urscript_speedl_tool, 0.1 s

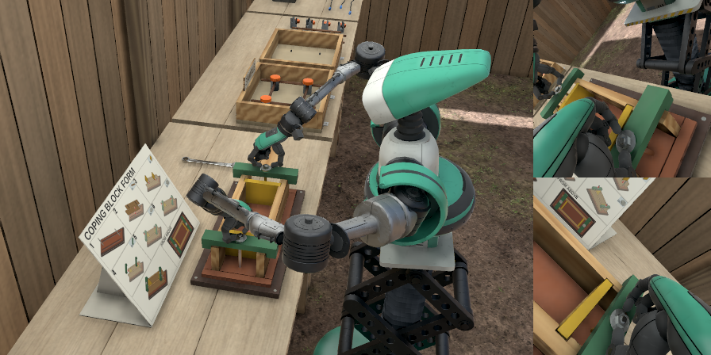R 25 1016 1546, 1 100 1, -100 1 -1, 15, tips 18 26 107, 17 67 108, 7 44 67, -10 42 58, -22 40 54. L -48 1016 1210, 0 100 -1, -68 -1 -73, 15, tips 17 -26 106, 17 -67 108, 7 -44 66, -10 -40 58, -21 -40 53. Base. Camera 1148, 1 56 83, 100 -3 0

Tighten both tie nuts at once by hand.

speedl(in_tool([0.000, 0.004, 0.000, -0.02, -0.03, -1.59]), a=5) # right
rq_move(220) # right
set_thumb([0.000, 0.000, 0.000]) # right
set_index([0.000, 0.000, 0.000]) # right
set_middle([0.000, -0.005, 0.027]) # right
set_ring([0.000, -0.018, 0.036]) # right
set_little([-0.002, 0.013, 0.019]) # right
speedl(in_tool([0.000, 0.000, 0.000, 0.00, 0.00, 0.00]), a=5) # left
rq_move(219) # left
set_thumb([0.000, 0.000, 0.000]) # left
set_index([0.000, 0.000, 0.000]) # left
set_middle([-0.010, 0.007, 0.027]) # left
set_ring([0.000, 0.000, 0.000]) # left
set_little([0.000, 0.000, 0.000]) # left
set_base([0.000, 0.000, 0.00])
